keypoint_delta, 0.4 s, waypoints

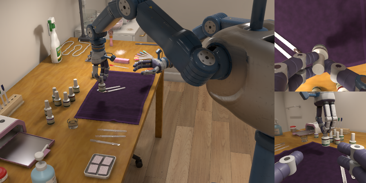R 3 688 1454, -84 0 -54, -54 0 84, 52, tips 0 -35 146, 12 34 147, -12 34 147. L -179 684 1360, 1 100 3, -46 3 -89, 5, tips 0 12 145, 12 -10 146, -12 -10 146. Camera 801, -1 49 87, 100 1 0

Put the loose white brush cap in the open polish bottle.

R487500491501499497497499505t500500500i500500500m500500500 L536462512514500507476500499t500474486i500525486m500524487
